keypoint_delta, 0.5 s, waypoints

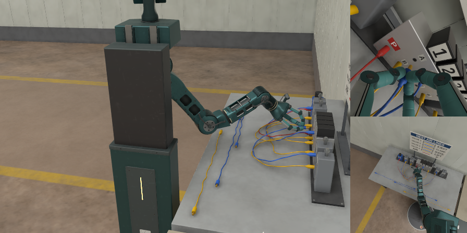R 539 763 1582, 81 51 -29, -5 -43 -90, 6, tips 0 -15 152, 3 2 146, -13 8 151. Base. Camera 874, -1 40 91, 100 4 0

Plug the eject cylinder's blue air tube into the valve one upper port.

R518498498495502490495507501t500508496i500498499m508491495 B500500500
